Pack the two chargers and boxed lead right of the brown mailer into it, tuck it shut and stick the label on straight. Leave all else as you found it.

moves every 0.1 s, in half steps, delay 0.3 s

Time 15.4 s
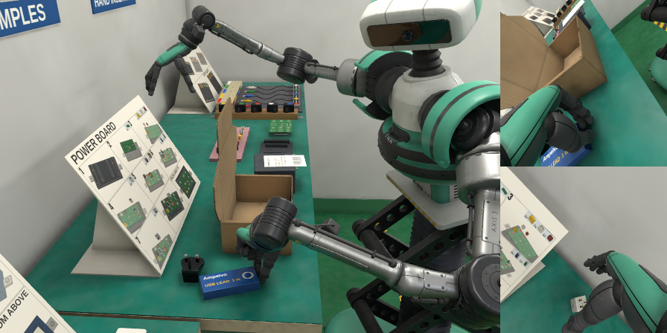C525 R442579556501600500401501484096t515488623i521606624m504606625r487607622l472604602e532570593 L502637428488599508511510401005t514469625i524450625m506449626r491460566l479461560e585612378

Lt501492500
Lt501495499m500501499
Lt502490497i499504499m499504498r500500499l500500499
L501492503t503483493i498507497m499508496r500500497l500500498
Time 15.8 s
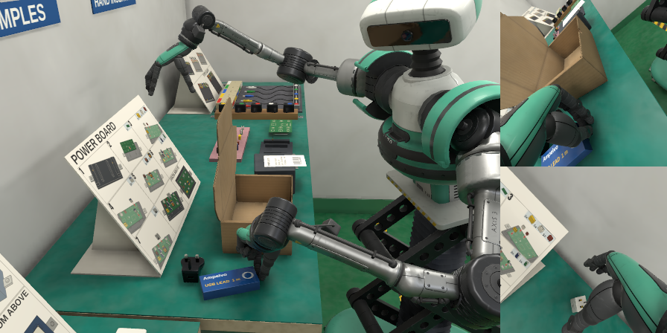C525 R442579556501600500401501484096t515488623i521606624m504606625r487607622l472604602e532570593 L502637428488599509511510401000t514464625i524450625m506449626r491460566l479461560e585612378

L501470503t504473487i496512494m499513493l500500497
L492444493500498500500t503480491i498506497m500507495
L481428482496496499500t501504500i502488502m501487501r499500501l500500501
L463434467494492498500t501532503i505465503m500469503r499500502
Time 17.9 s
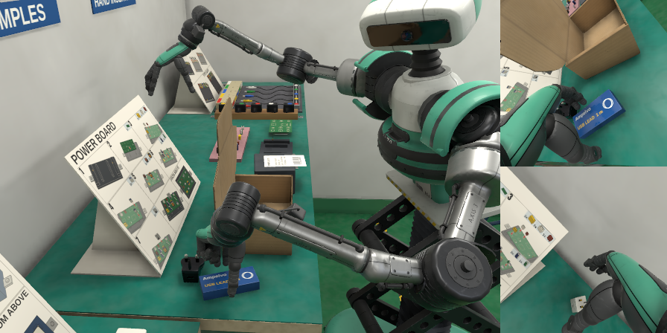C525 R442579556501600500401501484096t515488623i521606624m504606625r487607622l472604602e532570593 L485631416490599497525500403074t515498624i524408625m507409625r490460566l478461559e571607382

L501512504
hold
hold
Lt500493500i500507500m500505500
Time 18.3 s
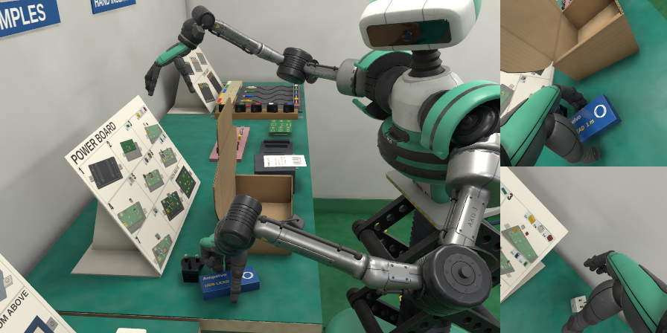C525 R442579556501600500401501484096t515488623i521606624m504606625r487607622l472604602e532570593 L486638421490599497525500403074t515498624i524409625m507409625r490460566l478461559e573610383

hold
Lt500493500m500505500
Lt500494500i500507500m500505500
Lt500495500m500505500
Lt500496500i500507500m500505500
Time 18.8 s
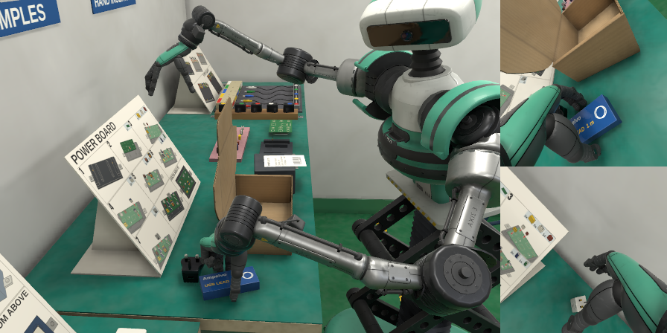C525 R442579556501600500401501484096t515488623i521606624m504606625r487607622l472604602e532570593 L486638421490599498525501403069t515495624i524410625m506411625r490460566l478461559e573610383

Lt500496500i500507501m500505500
Lt500496500m500505500
Lt500496500m500505500
Lt500496500i500505500m500505500
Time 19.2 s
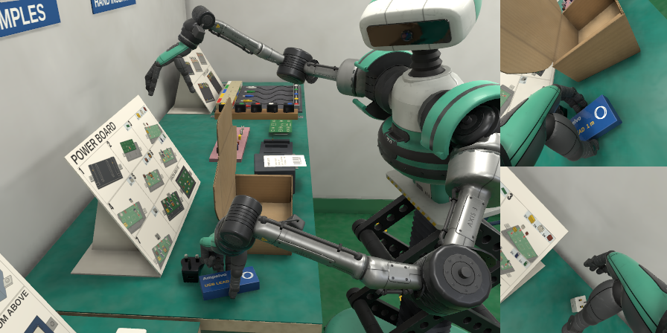C525 R442579557501600500401501484096t515488623i521606624m504606625r487607622l472604602e532570593 L486638421490599498525501403056t515487624i524414625m506418625r490460566l478461559e573610383

Lt500502500m500499500
Lm500499500
Li500505500
hold
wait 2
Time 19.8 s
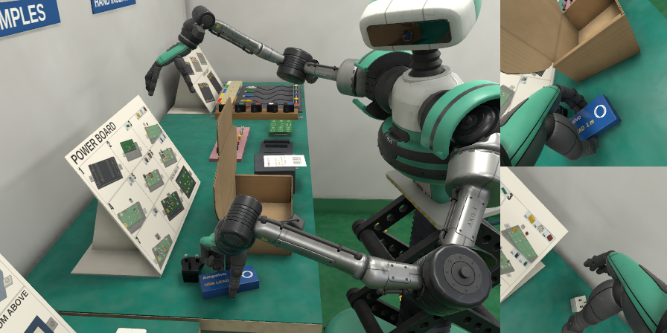C525 R442579557501600500401501484096t515488623i521606624m504606625r487607622l472604602e532570593 L486638421490599498525501403053t515486624i524416625m506421626r490460566l478461559e573610383

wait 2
Lt500495500i500502500m500503499
Lt501484498i499508499m500508498r500500498l501499498
Lt502474495i499514499m499513497r500500497
Lt502473493i499516498m499515496l501500497
Lt501473493i499513498m499518495r500500497l501500498
Lm500519495r500500497l500500498
Lr500500497l500500498
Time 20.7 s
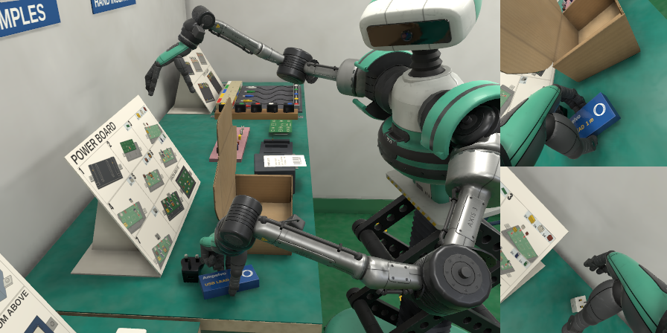C525 R442579556501600500401501484096t515488623i521606624m504606625r487607622l472604602e532570593 L486638421490599498525501403045t516481624i523420625m506422625r490460564l479460557e573610383

Li500512499r500500497l500500498
hold
L501492496t500474493r500499497l500499498
L503468497
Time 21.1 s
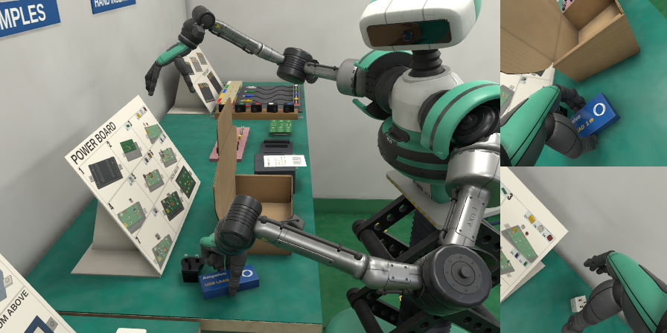C525 R442579557501600500401501484096t515488623i521606624m504606625r487607622l472604602e532570593 L486638421490599498525501403044t516481624i523421625m506423625r490460561l479460555e573610383

L520442492
L548430484500502500500t500473493r500499498l500499498e529474466
L578438479502506501500e556474456
L596454482504508499500e576476453
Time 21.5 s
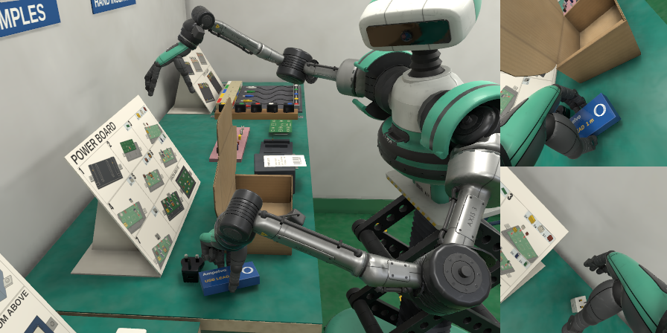C525 R441579556501600500401501484096t515488623i521606624m504606625r487607622l472604602e532570593 L486634421490599497525500403044t516481624i524422625m506423625r490459558l478460553e572609383

L590464509504512499500t501473493r499498499l500499500
L568464552503516499500
L536464588501518496500
L511468604499518496500
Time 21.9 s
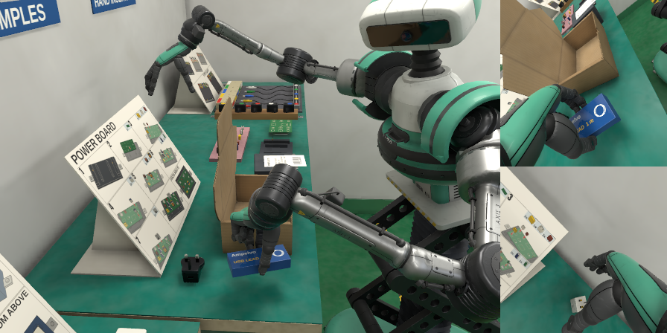C525 R442579556501600500401501484096t515488623i521606624m504606625r487607622l472604602e532570593 L503622417489599499521502402043t515481624i524422625m507423625r490459556l478459551e583604374

L496474611499516497500
L489480613498516499500
L483484611500514500500
L478488609500514500500
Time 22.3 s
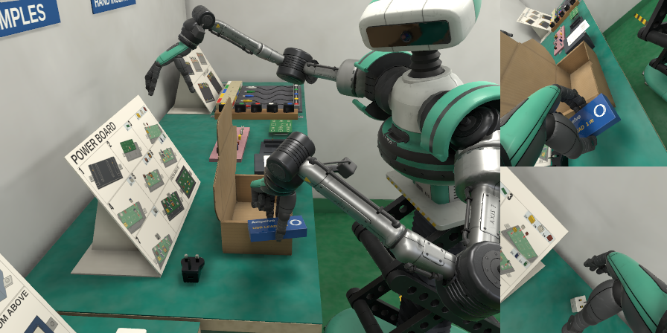C525 R442579557501600500401501484096t515488623i521606624m504606625r487607622l472604602e532571593 L510615436490600501508501400043t515481624i524422625m507423625r489457556l478458551e580604376

L474492608500512500500
L473494603499512502500
L476500583499510502500
L485512554499506502500
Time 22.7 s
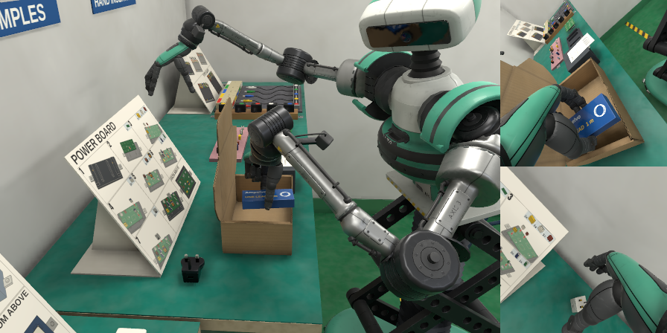C525 R442579556501600501401501484096t515488623i521606624m504606625r487607622l472604602e532571593 L506611460491600500497500400043t515481624i524422625m507423625r489457556l478458551e562606388

L492516527
hold
L500502500502500501500
hold
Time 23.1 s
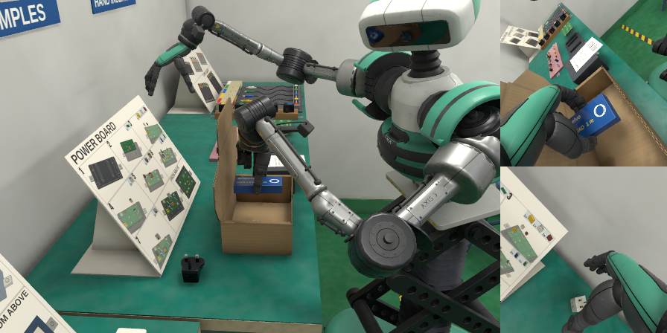C525 R441579557501600500401501484096t515488623i521606624m504606625r487607622l472604602e532571593 L502613476490600499491498400043t515481624i524422625m507423625r489457556l478458551e551605400

hold
L501522498502500501500
L501548498502502501500
L501568498
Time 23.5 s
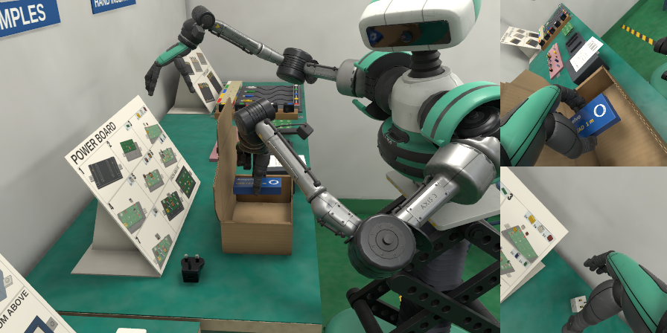C525 R442579556501600500401501484096t515488623i521606624m504606625r487607622l472604602e532571593 L502613476490600500491499400043t515481624i524422625m507423625r489457556l478458551e551606401

L501576498t502473493
L501572498
L502560501
L502542501
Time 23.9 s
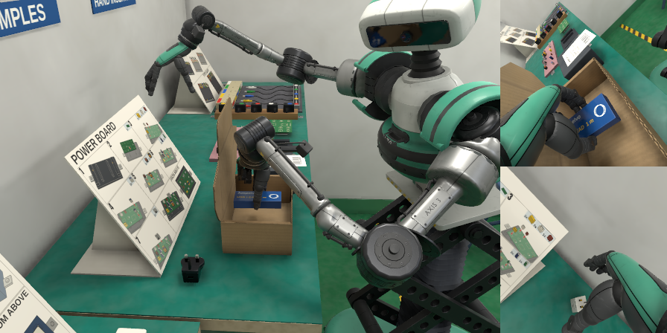C525 R442579556501600500401501484096t515488623i521606624m504606625r487607622l472604602e532571593 L502624476490599501490500401043t515481624i524422625m507423625r489457556l478458551e555610400

L500526500t502479495i499508499m499514496
L500512500t500493499i500503500m500505499
Lt500501500i500499500m500499500
Lt500501500i500498500
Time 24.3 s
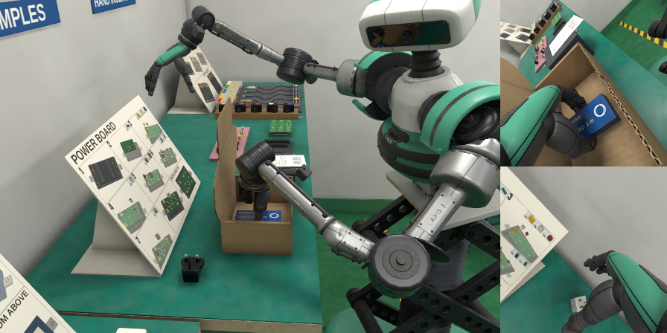C525 R442579556501600500401501484096t515488623i521606624m504606625r487607622l472604602e532571593 L502636476490599501490500401044t515481624i524422625m507423625r489457556l478458551e559615399

Lt500501500i500497500m500498500
Li500496500m500497500
Lt500505500i500492501m500494500r500501501l500501501
Lt500507500i500489501r500501502l500500503
Li500488500m500497500r500502506l500501504
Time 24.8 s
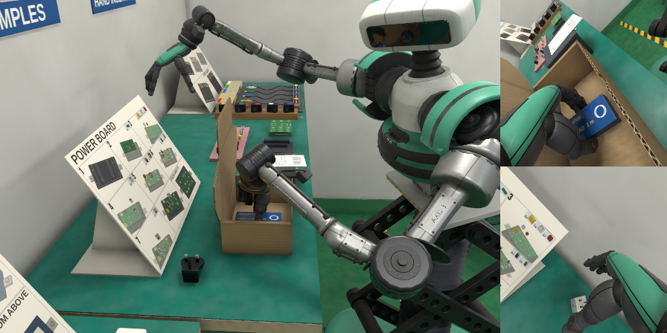C525 R442579556501600500401501484096t515488623i521606624m504606625r487607622l472604602e532571593 L502637476490599502490500401048t515485624i524422625m506422625r489457556l478458551e560616399

Lt500502500i500489500r500501504l501502506
Li500492499r501503504l501502503
Lr501502503l501500502
Li501496500r500501503l500500502
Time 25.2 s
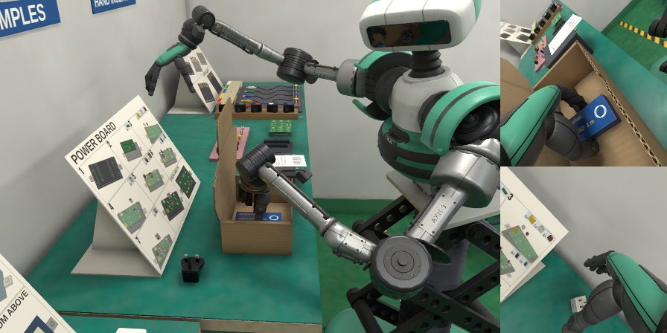C525 R442579556501600500401501484096t515488623i521606624m504606625r487607622l472604602e532571593 L502636476490599502490501401060t515491624i523416626m507416625r490458558l478458554e560616399

Li501497500r500500502l500500502
Li501498500
L502498501r500499501
L502476501i501499500r500499501l501501501
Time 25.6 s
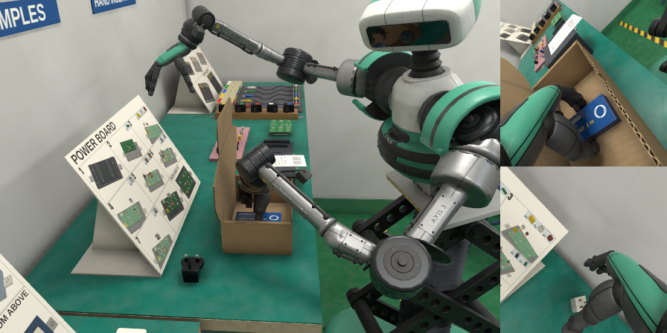C525 R442579556501600500401501484096t515488623i521606624m504606625r487607622l472604602e532571593 L502637476490599502490501401062t515491624i523411625m507416625r490461564l478460558e560616399

L501444498t500504500i500497500m500496500r500499501
L501410492t500505500i500500501m500495500
L503392480502502501500t500504500i499502500r500500501
L507392458506502502500
L509402435506504502500
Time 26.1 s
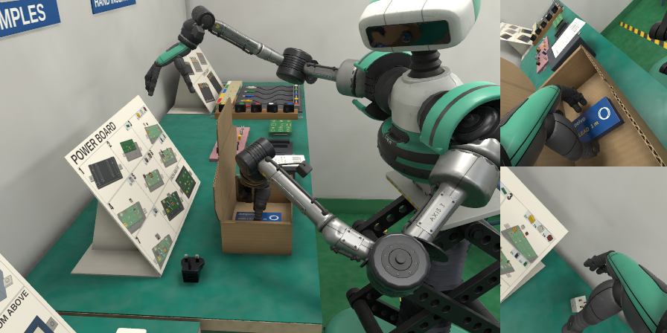C525 R441579556501600500401501484096t515488623i521606624m504606625r487607622l472604602e532571593 L502631476490599501490500401064t515491624i524409625m507415625r490460565l479461560e558614399

L505412417508506503500i500501500
L499420408508506503500
L487428402508504501500
L474434401509504499500e505448468
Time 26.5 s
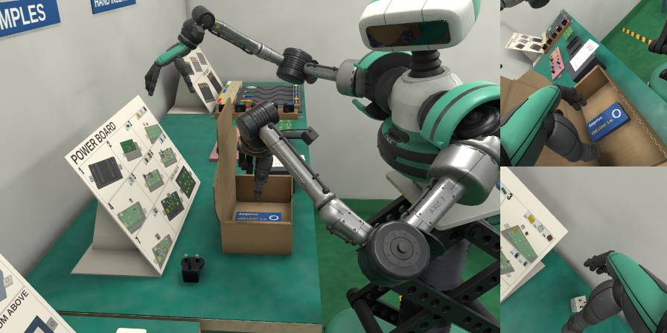C525 R442579556501600500401501484096t515488623i521606624m504606625r487607622l472604602e532571593 L503609467488599504488503401069t515495624i523411625m507411625r490460566l479461560e555606395

L456440405508502496500e497434473
L442446409506500496500e486426484
L426458418506498494500e473426503
L412472426506496494500e462426522
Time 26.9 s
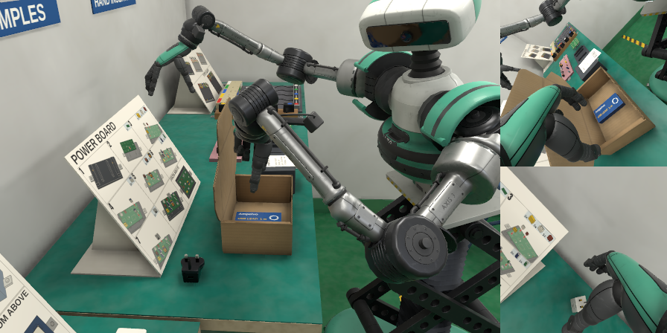C525 R442579556501600500401501484096t515488623i521606624m504606625r487607622l472604602e532571593 L500593447487598512484509402069t515495624i523411625m507411625r490460566l479461560e557598388

L406502443504494495500e453438541
L405534462501492496500e453454553
L426570488498490499500
L452598510495490502500
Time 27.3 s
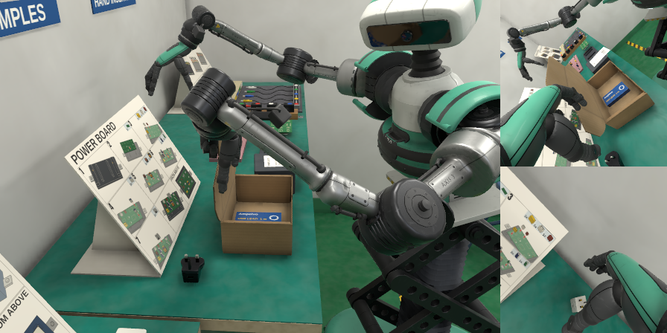C525 R442579556501600500401501484096t515488623i521606624m504606625r487607622l472604602e532570593 L484584429492598517486516402069t515495624i523411625m507411625r490460566l479461560e552582388

L475610523495492502500
L489608526494494504500
L498588518
L499564508499498502500
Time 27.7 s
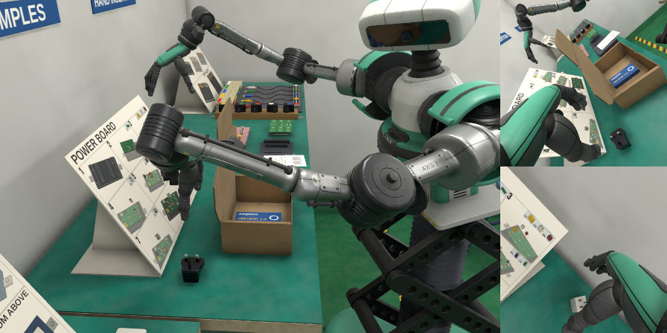C525 R441579557501600500401501484096t515488623i521606624m504606625r487607622l472604602e532571593 L469597425493598517492516402069t515495624i523411625m507411625r490460566l479461560e545579396

L499534502
L502512501
hold
hold
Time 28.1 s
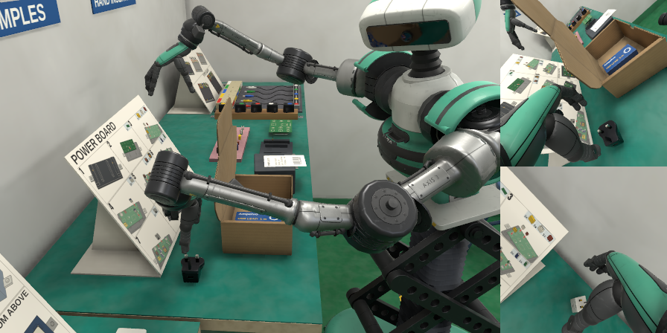C525 R442579556501600500401501484096t515488623i521606624m504606625r487607622l472604602e532570593 L467616429491599514495514401069t515495624i523411625m507411625r490460566l479461560e547589396

L500524500500502500500
L499548502500506500500
L501564503500508500500
L502566501500506500500
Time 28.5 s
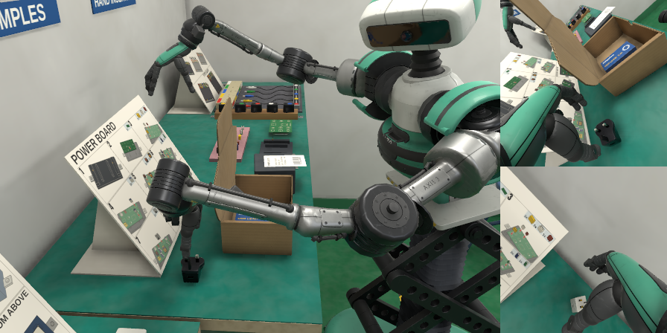C525 R442579556501600500401501484096t515488623i521606624m504606625r487607622l472604602e532570593 L467618429490599514495514401069t515495624i523411625m507411625r490460566l479461560e548590396

L502560501
L500548500e504510501
L500528500
hold
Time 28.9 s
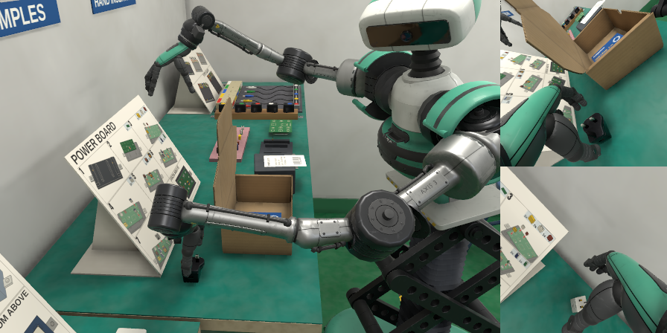C525 R441579556501600500401501484096t515488623i521606624m504606625r487607622l472604602e532570593 L467630429491598515491514401069t515495624i523411625m507411625r490460566l479461560e548595398

hold
Lt500497500i500503500m500503500
Lt500495500i500505500m500505500
Li500505500m500505500
Lt500495500i500505500m500505500
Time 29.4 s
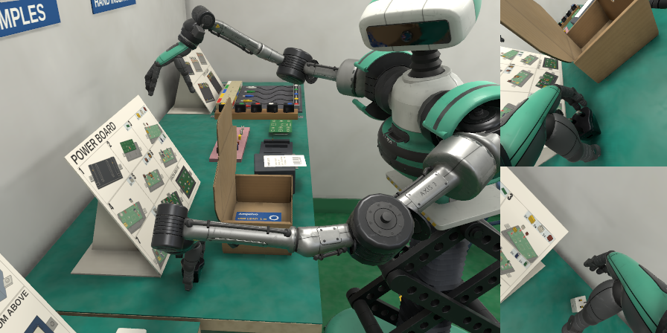C525 R442579556501600500401501484096t515488623i521606624m504606625r487607622l472604602e532570593 L467637430491598515490514401069t515495624i523411625m507411625r490460566l479461560e548596398

Lt500496500i500505500m500505500
Lt500496500i500505500m500505500
Lt500496500i500505500m500505500
Lt500496500i500505500m500505500
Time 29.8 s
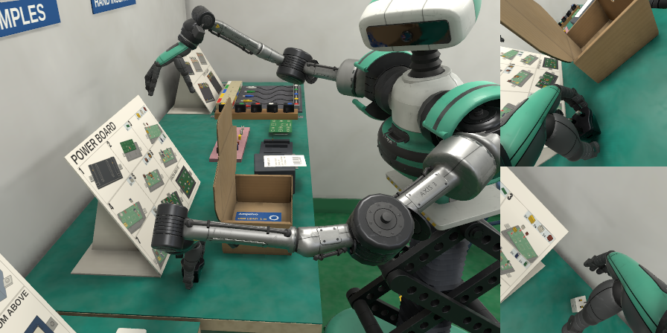C525 R442579556501600500401501484096t515488623i521606624m504606625r487607622l472604602e532570593 L467637430491598515490514401059t515491624i523417625m506416625r490460566l479461560e548596398

Lt500496500i500505500m500505500
Lt500496500i500505500m500505500
Lt500496500i500505500m500505500
Lt500501500i501500500m500505500
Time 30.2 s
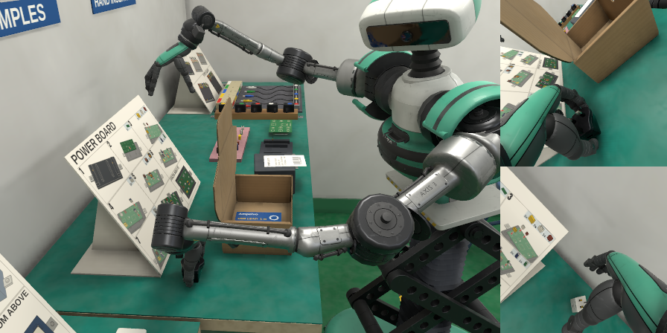C525 R442579556501600500401501484096t515488623i521606624m504606625r487607622l472604602e532570593 L467637430491598515490514401048t515486624i523423625m506423625r490460566l479461560e548596398

Lt500494499i500502499m500503499
Lt501482497i499507499m500507498r500500498l500500498
Lt502471493i498512497m499511495r500500497
Lt502471492i499513497m499512495l501500497
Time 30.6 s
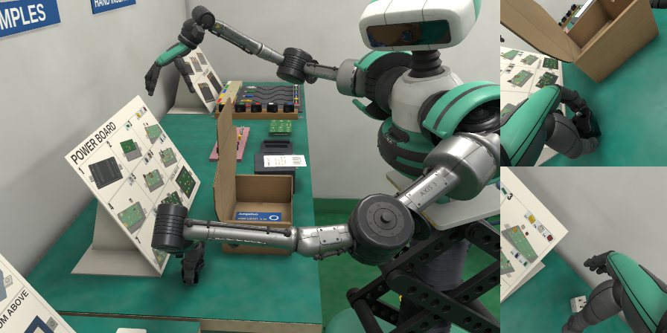C525 R442579556501600500401501484096t515488623i521606624m504606625r487607622l472604602e532570593 L467637430491598515490514401042t515484625i524427625m506427626r490460566l479461560e548596398

Lt502471492i499515497m499515495r500500497
Lr500500497l501499497
Lr500500497
Lr500500497l500500498
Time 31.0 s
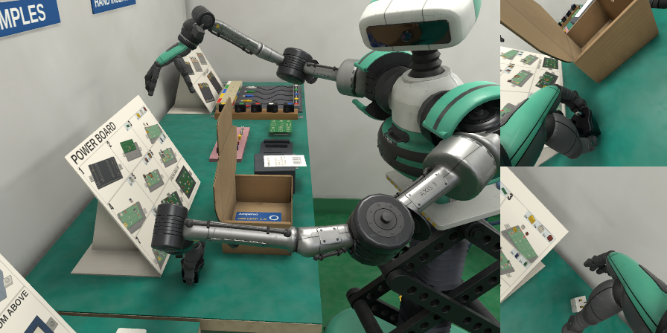C525 R442579556501600500401501484096t515488623i521606624m504606625r487607622l472604602e532570593 L467637429491598515490514401038t515481624i524428625m506428625r490460563l479461557e548596398

Lr500500497l500500498
L501496498
L501472498r499499498l500499498
L502446494500496500500
L511430476503480497500
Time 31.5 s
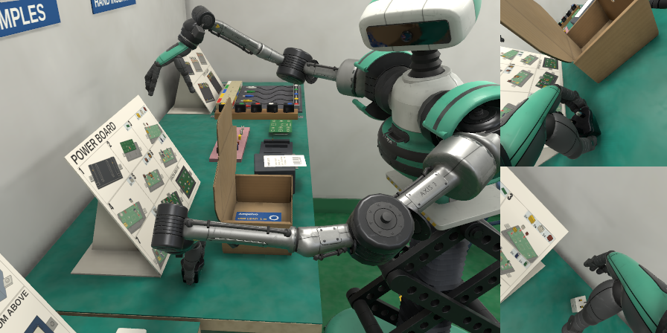C525 R442579556501600500401501484096t515488623i521606624m504606625r487607622l472604602e532570593 L467637430491598515490514401038t515481624i524428625m506428625r491460559l479460554e548596398

L520428456507462492500r500499499l500499499
L533446450512450491500
L544464454511446493500
L562476469510446497500r500498499
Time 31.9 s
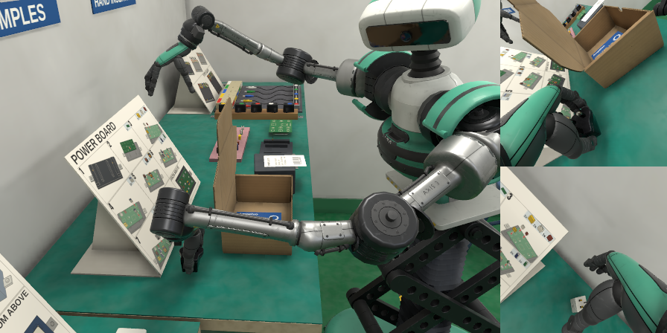C525 R441579557501600500401501484096t515488623i521606624m504606625r487607622l472604602e532570593 L468627427491598515497515401038t515481624i524428625m506428625r490460557l479459552e550594394

L577476492508444501500e629500421
L589478526504444501500e635476427
L590476556501446503500
L579482586499448502500
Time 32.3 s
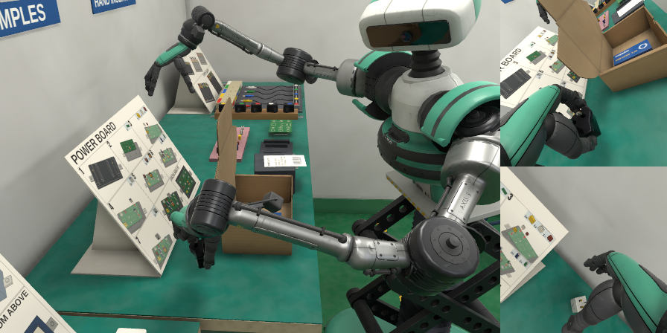C525 R441579556501600500401501484096t515488623i521606624m504606625r487607622l472604602e532570593 L477618418489598518535521409038t515481624i524428625m506428625r490458557l478459551e568597379

L561484607498452499500
L542486619498456499500
L526486622496458499500
L514488620496460499500
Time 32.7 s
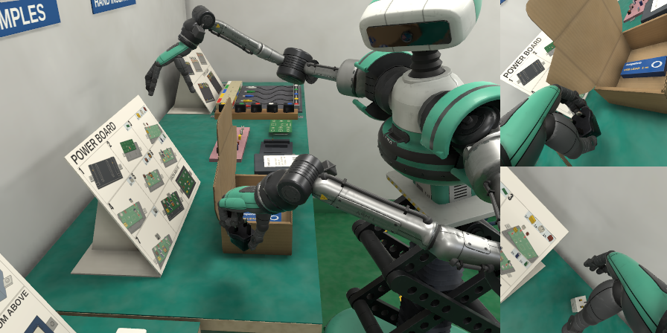C525 R442579556501600500401501484096t515488623i521606624m504606625r487607622l472604602e532571593 L495614427481597512569522431038t515481624i524428625m506428625r490457556l478459551e593590367

L507488622496462499500
L504488623495462496500
L502490624495464496500
L500492619495466496500e383496634
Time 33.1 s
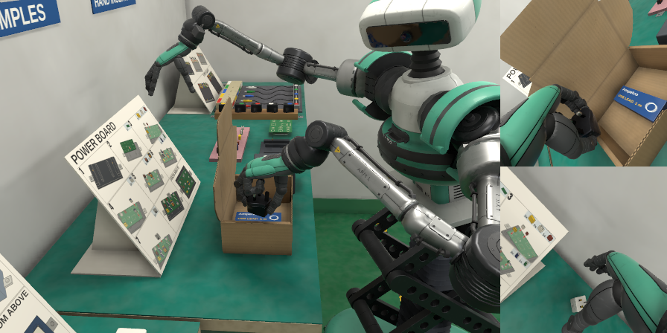C525 R442579556501600500401501484096t515488623i521606624m504606625r487607622l472604602e532571593 L502611453480598503587519455038t515481624i524428625m506428625r490457556l478459551e578597373

L498496610495470496500e409486629
L499504580496478499500
L499514549498488499500
L501510522
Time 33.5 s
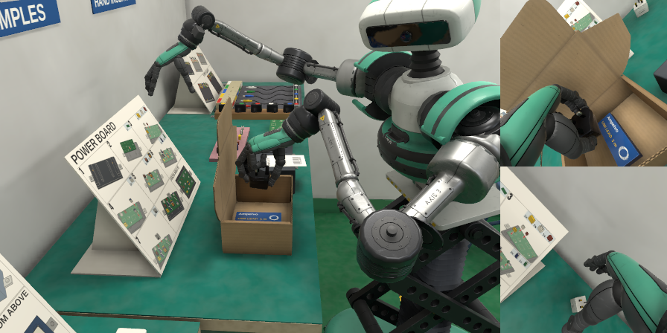C525 R441579556501600500401501484096t515488623i521606624m504606625r487607622l472604602e532570593 L503609479483598495597516479038t515481624i524428625m506428625r490457556l478459551e550601399

L501504504500498500500
hold
hold
L501524498
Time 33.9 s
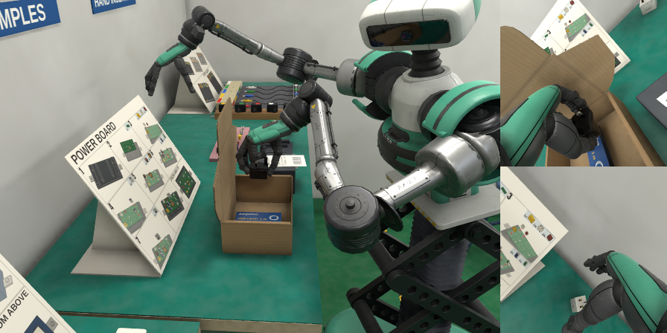C525 R442579557501600500401501484096t515488623i521606624m504606625r487607622l472604602e532570593 L503611491485598491598514490038t515481624i524428625m506428625r490457556l478459551e542601414

L501552498
L501572498
L501576498e521526482
L501572498e518522485
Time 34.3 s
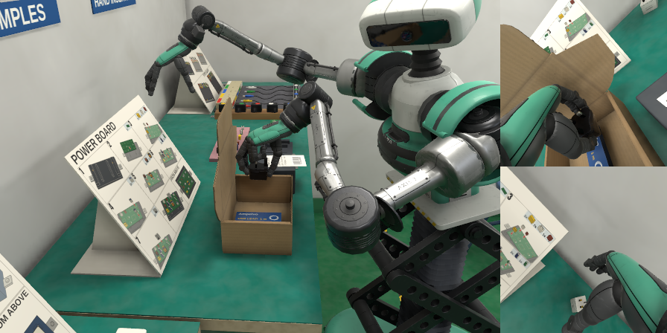C525 R442579557501600500401501484096t515488623i521606624m504606625r487607622l472604602e532570593 L502613491485598491598514490038t515481624i524428625m506428625r490457556l478459551e543602413

L501562498e517520489
L501546498
L501528498500500500500t502478495i499511497m500510497
L502514501t500492499i500504499m500504499
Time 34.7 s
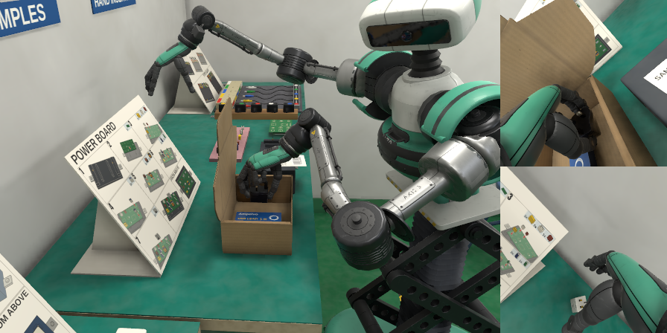C525 R442579556501600500401501484096t515488623i521606624m504606625r487607622l472604602e532570593 L502629490485598491598514490038t515481624i524428625m506428625r490457556l478459551e547607410

Lt500501500i500499500m500499500
Lt500501500i500499500
Lt501502500i500498500m500499500
Lt501502500i500498500m500498500
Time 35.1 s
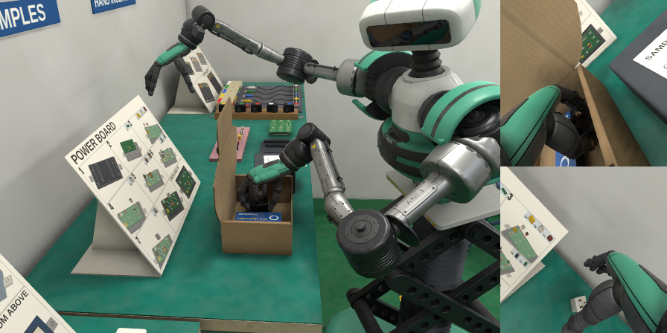C525 R442579556501600500401501484096t515488623i521606624m504606625r487607622l472604602e532570593 L503635490485598491598514490039t514482624i524428625m506428625r490457556l478459551e549610409

L501500498t501505500i500494500m500495500r500501501l500501501
Lt501508500i500493500m500492500r500503503l500501504
Lt501508500m500494500r500502506l500501503
Lm500497500r500500505l501502504
Lr500500503l501502503
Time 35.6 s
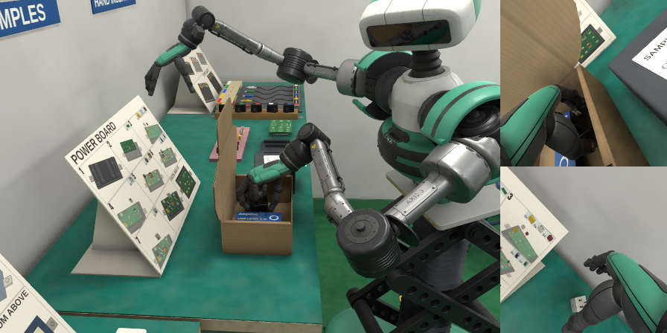C525 R442579556501600500401501484096t515488623i521606624m504606625r487607622l472604602e532571593 L503636490485598491599514490045t514484624i524424625m506424626r490457556l478459552e549610409

Lr500500502l501501503
Lr500500502
Lr500500502l500500502
Lt501503501r500500502
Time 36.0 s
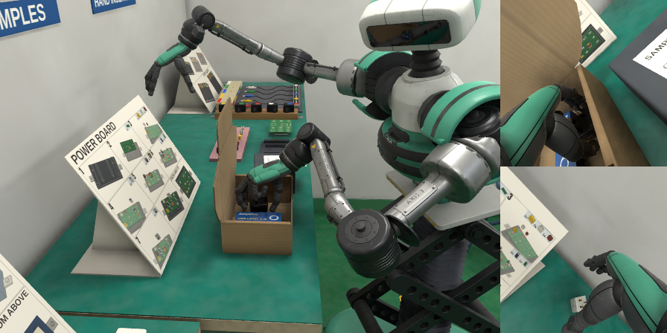C525 R442579556501600500401501484096t515488623i521606624m504606625r487607622l472604602e532570593 L503635490485598491599514490055t515488624i524419625m506418626r490459562l479461556e549610409

Lr500500502
Rr500499500
Ri501500500m501500500r500480501l501492504
Ri502500500m502500500r501448487l503463506 Lt501503500
Ri502500500r502437457l507439486
Rr502458447l506447460
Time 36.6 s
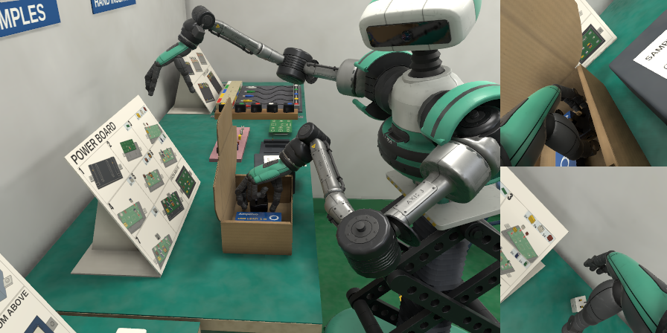C525 R442579556501600500401501484096t515488623i521606624m504606625r487606622l472604602e532570593 L503635490485598491599514490055t515488625i524419625m506418626r490459566l479462559e549610409

Rr502486461l505473456 Lt501502500
Rr501499487l501496474
Rr500500498l500500491
R501500503t500502501i501494501m500497500r500500497l500501494 L502498501
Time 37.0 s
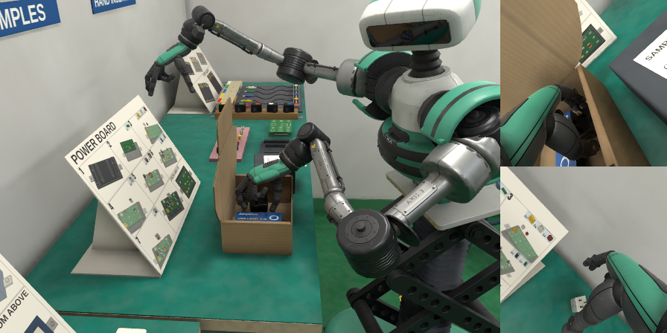C525 R442579556501600500401501484096t515488623i523606624m506606625r489540576l479539579e532570593 L503635490485598491599514490055t515489625i524419625m506418626r490459566l479461559e549610409

R501500520t500508501i501489501m500492500l500500496 L502476501
R505498540t500511501i500487501m500488500 L502446501500500500500
R508498560t500512501i500495500m500488500 L513416498499502496500t500498500
R509500569t500505500i500496500m500495500 L531402496500506494500t499498500e476464508
